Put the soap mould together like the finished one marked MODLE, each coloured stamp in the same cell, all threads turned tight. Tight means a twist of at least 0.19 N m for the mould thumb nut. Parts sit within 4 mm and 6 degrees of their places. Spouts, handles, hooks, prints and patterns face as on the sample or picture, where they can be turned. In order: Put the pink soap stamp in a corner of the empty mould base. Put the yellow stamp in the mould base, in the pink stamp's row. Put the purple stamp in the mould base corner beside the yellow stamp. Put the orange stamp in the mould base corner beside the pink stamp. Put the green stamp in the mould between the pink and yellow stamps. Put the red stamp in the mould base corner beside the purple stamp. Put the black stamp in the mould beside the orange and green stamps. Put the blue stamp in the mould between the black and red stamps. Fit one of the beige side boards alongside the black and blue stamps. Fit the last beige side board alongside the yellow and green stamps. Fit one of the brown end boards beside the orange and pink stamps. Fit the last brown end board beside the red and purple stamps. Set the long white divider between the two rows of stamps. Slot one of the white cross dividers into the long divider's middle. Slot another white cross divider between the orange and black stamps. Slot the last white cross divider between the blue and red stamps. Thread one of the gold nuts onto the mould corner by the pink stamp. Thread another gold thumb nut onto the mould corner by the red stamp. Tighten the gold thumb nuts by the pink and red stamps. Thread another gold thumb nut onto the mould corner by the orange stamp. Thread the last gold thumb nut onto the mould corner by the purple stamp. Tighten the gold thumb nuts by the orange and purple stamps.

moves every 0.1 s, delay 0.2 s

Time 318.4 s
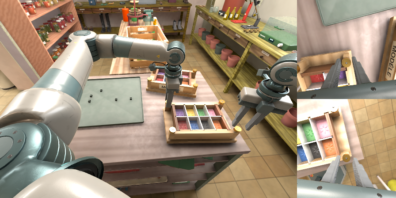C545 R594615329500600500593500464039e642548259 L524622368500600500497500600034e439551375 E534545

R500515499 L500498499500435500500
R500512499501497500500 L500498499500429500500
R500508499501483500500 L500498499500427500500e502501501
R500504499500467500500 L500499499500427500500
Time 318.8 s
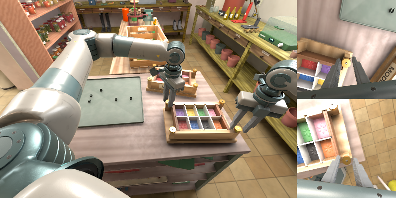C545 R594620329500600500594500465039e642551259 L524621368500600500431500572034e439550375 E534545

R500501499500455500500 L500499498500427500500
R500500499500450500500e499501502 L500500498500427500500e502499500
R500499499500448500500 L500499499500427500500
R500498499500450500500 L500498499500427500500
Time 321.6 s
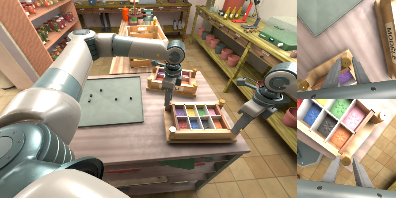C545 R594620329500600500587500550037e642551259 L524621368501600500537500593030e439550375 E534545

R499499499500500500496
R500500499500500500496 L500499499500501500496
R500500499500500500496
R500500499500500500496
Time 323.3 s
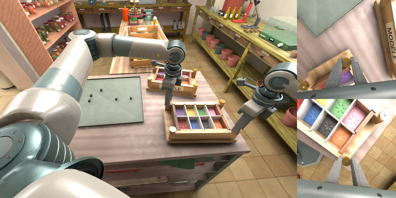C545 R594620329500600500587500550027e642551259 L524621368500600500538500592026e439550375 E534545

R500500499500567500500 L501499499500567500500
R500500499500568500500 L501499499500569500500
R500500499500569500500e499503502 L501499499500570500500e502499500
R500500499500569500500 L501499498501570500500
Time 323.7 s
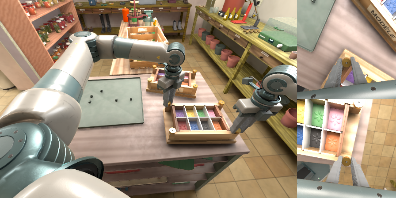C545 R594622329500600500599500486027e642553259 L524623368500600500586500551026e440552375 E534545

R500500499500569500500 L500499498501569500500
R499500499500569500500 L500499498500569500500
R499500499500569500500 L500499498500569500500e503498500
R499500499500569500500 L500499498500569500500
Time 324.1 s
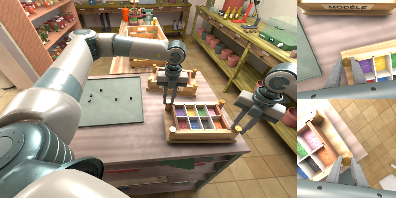C545 R594620329500600500552500415027e642552259 L524621368500600500594500465026e440550375 E534545

R499500499500569500500 L500499498500569500500
R499500500500569500500 L500499499500569500500
R499500500500569500500 L500499499500569500500
R499500500500569500500 L500499499500569500500e502501501
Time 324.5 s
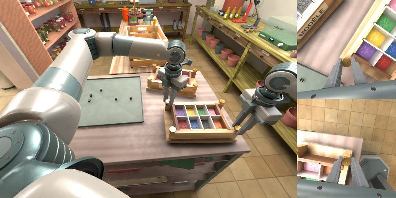C545 R594620329500600500486500401027e642552259 L524621368500600500550500414026e440549375 E534545

R499500500500569500500 L500499499500569500500
R499500500500569500500 L500499499500569500500
R499500500500569500500 L500499499500569500500
R500500500500569500500 L500499499500570500500
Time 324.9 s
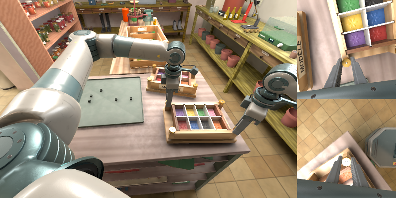C545 R594622329500600500415500448027e642554259 L524623368500600500465500406026e440552376 E534545

R500500501500569500500 L500499499501570500500
R500500501501569500500 L500499499501569500500
R500500501501570500500 L500499500501569500500
R500500501501570500500e500501501 L500499500500569500500e502496501
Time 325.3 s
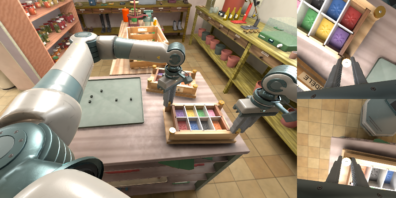C545 R594622329500600499401500514027e642555259 L524623368500600500413500450026e440552376 E534545

R500500501501569500500 L500499500500569500500
R500500501501569500500 L500499500500569500500
R500500500500569500500 L500499500500569500500
R500500500500569500500 L500499500500569500500e502499500
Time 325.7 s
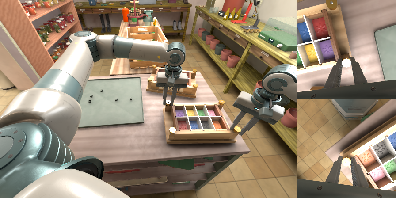C545 R594621329500600500440500580027e642554259 L524622368500600500403500526026e440551376 E534545

R501500500500569500500 L500499500500569500500
R501500500500569500500 L501499499500569500500
R501500500500566500500 L501499499500566500500
R501500500500548500500 L501499499500547500500
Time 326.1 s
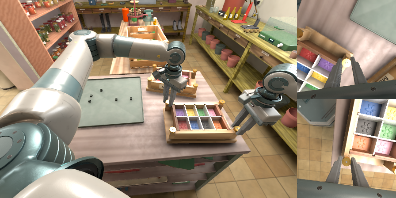C545 R594621329500600500514500599027e642555259 L524622368500600500450500587026e440550376 E534545

L501499499500526500500
hold
hold
hold
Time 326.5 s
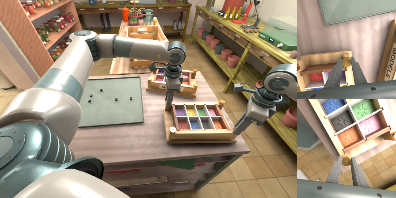C545 R594621329500600500561500579027e643556259 L524622368500600500500500600026e440551376 E534545

hold
R500500499500492500510 L501499499500492500510e502496500
R500500499500482500508e499496502 L501499499500482500508
R500500499500463500500 L501499499500463500500
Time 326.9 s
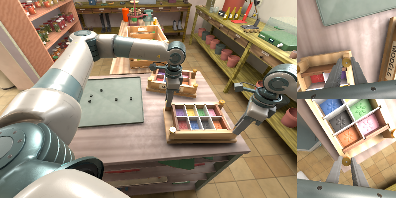C545 R594621329500600500559500581037e643555259 L524621368500600500496500600036e440550375 E534545

R500498499500446500500 L500498499500446500500
R500498499500434500500 L499499498500434500500
R500498499501428500500 L499499498500428500500
R500499499501427500500 L499500498500427500500
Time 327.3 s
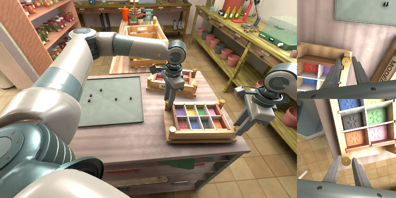C545 R594621329500600500513500599035e642554259 L524621368500600500450500586034e440549375 E534545

R500499499501427500500 L500499499500427500500e501501501
R500499499500427500500 L500499499500427500500
R500499499500427500500 L500498499500427500500
R499500498500426500500 L500500499500426500500
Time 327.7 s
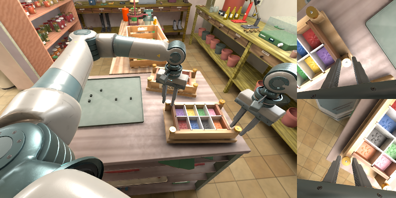C545 R594622329500600500436500577035e642554259 L524622368500600500402500521034e440551375 E534545

R500500499501426500500 L500500499500426500500
R500499499501426500500e500503500 L500499499500426500500e501498500
R500499499501427500500 L500499499501427500500
R500499499500427500500e499499502 L500498499501427500500
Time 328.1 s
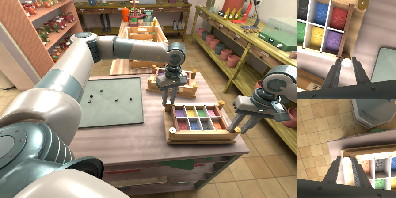C545 R594623329500600500400500503035e642555259 L524623368500600499419500441034e440552375 E534545

R500498499500427500500 L500499498500427500500
R500499499500427500500 L500499499500427499500e500501500
R499499499500427500500 L499499499500427499500
R500499499500427500500 L499499499500427500500
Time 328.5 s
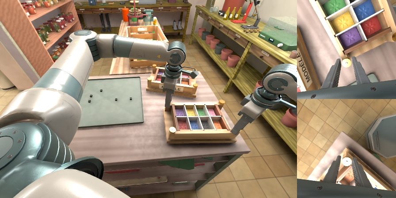C545 R594622329500600500438500422035e642554259 L524622368500600500499500400034e440551375 E534545

R500499498500426500500 L500499499500426500500e502499500
R500499499500426500500 L500499499500426500500
R500499499500427500500e499498502 L500499499500427500500
R500499499500427500500 L500498498500427500500
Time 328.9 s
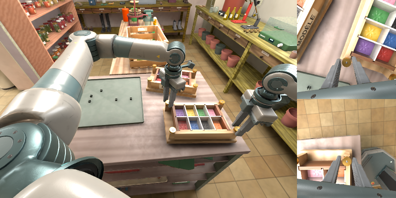C545 R594621329500600500506500400035e642553259 L524622368500600500567500425034e440550375 E534545

R500499499500427500500 L500498499500427500500e502501501
R500499498500427500500 L500499499500426500500
R500499498500427500500 L500499499500427500500
R500500498500427500500e499501502 L500501498500427500500e502500500
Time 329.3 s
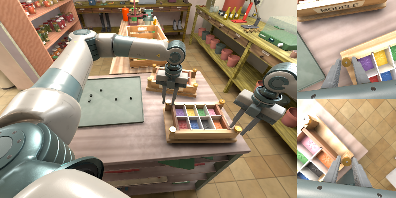C545 R594622329500600500578500438035e642552259 L524622368500600500600500499034e440551375 E534545

R500500499500430500500 L500500499500431500500
R500499500500449500500 L500499499500450500500
L500498499500472500500
hold
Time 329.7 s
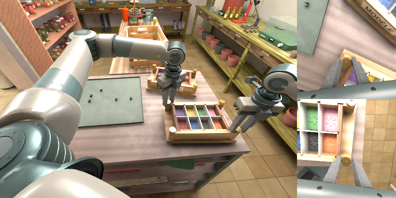C545 R594621329500600500599500514035e642551259 L524621368500600500569500572034e440550375 E534545

R499499498501498500496 L500499499500497500496
L500499499
R500499498500500500496
R500499499500500500496 L500498498500500500496
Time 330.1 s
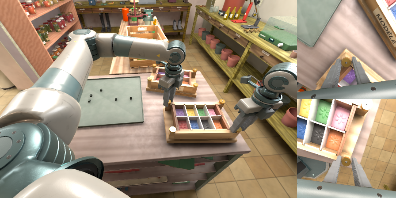C545 R594621329500600500598500519031e642551259 L524621368500600500566500576030e440550375 E534545

R500499499500500500496
R500499499500500500496 L499499499500501500496
hold
R500499499500500500496 L500499499500500500496
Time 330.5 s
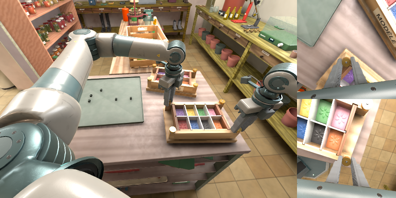C545 R594621329500600500598500519027e642551259 L524621368500600500566500575024e440550375 E534545

hold
hold
hold
hold
R500499499500522500500 L500499499501522500500
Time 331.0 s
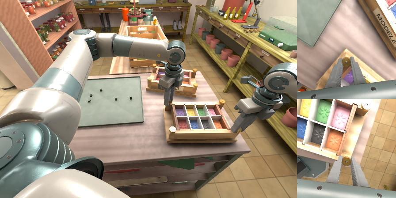C545 R594621329500600500598500519026e642552259 L524621368500600500566500575024e440550375 E534545

R500499499500544500500 L500499499501544500500
R500499499500562500500 L500499499501563500500e503498500
R500499499500568500500 L500499499500568500500
R500499499500570500500 L500499499500570500500
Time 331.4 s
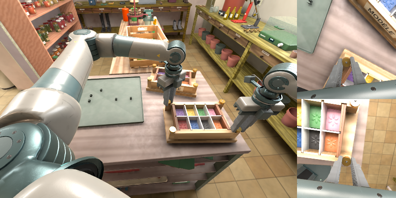C545 R594620329500600500596500472026e642552259 L524621368500600500593500537023e440550375 E534545

R500500499500570500500 L500499499500570500500
R500500499500570500500 L500499499500570500500
R499500499500570500500e499500502 L500499499500570500500e502500500
R499500500500570500500 L500499499500570500500
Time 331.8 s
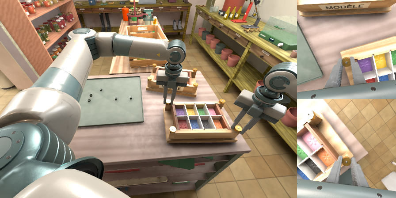C545 R594620329500600500556500417026e642552259 L524620368500600500595500469023e440549375 E534545

R499499500500570500500 L501499499500570500500
R499500500500569500500 L501499499500570500500e502500500
R499500500500569500500 L501499499500570500500
R499499500500570500500 L501499499500570499500e501499500
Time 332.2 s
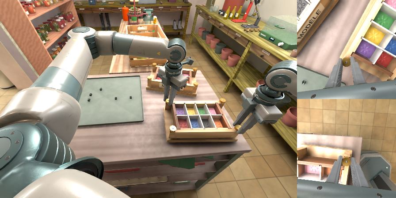C545 R594619329500600500480500402026e642550259 L524619368500600500544500410023e440548375 E534545

R499499500500570500500 L501499499500570499506
R499499500501570500500 L501499499500570499500
R499499500501570500500 L501499499500570500500e501500501
R500500500501570500500 L501499499500570500500
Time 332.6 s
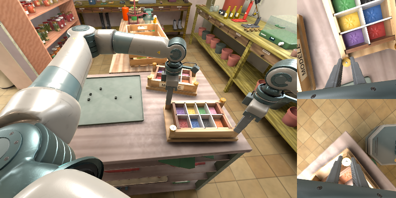C545 R594618329500600499411500454026e642550259 L524619368500600500458500409023e440547375 E534545

R500500500501570500500 L501499499500570500500
R500499500501570500500 L500499499500570500500
R500499500500570500500 L500499499500570500500e502499500
R500499500500569500500 L500499499500570500500
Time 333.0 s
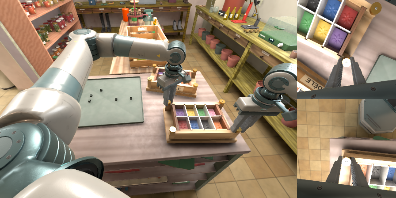C545 R594621329500600500402500522026e643552259 L524621368500600500409500458023e440550375 E534545

R500499500500569500500 L500499499500570500500
R500500500500570499500 L500499499500569500500
R500500500500570499500 L500499499500569500500
R500500500500570499500 L500499499500570500500e503499500
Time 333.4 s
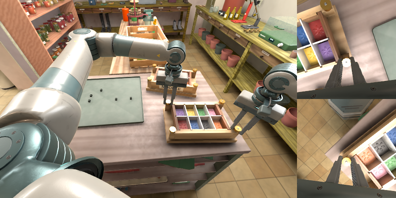C545 R594621329500600500456500590026e642553259 L524621368500600500410500544023e440550375 E534545

R500499500500570500500 L500499499500571500500
R500499500500571500500 L500499499500571500500
R500499500500567500506 L500499499500568500506
R500499500500549500500 L499499499500550500506
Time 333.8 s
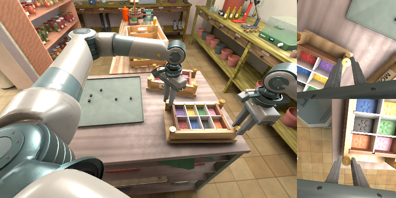C545 R594621329500600500523500597027e642554259 L524621368500600500458500591027e440549375 E534545

R499499500500527500506
R499499500501510500506
L500500499500503500506
hold
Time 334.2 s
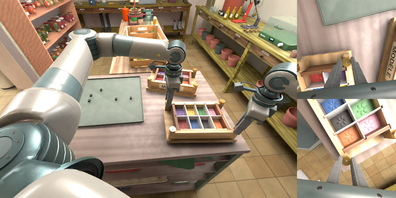C545 R594620329500600500561500579024e642554259 L524621368500600500500500600026e440550375 E534545

L500500499500500500506
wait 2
R499499500500497500510
R499499500500490500500
R499500500500471500500
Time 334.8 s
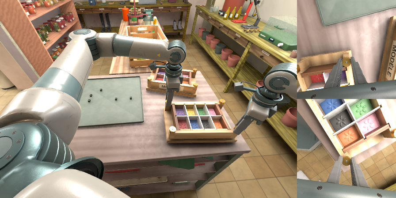C545 R594621329500600500561500579024e642554259 L524621368500600500501500600025e440550375 E534545

R500500499500451500500
R500500499500436500500
R500499499500429500500
R500499499501427500500
